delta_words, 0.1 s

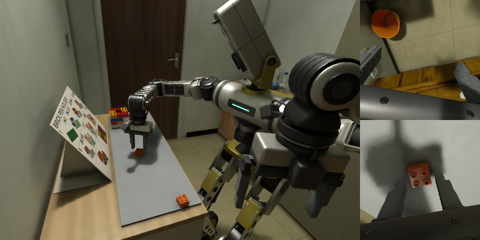R -150 483 708, 0 100 0, -99 0 16, 43. L 177 256 228, 0 100 0, 100 0 -10, 110. Base. Camera 1331, 3 43 90, 100 -6 0

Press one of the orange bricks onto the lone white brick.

R down 16 L right 0 B500500500
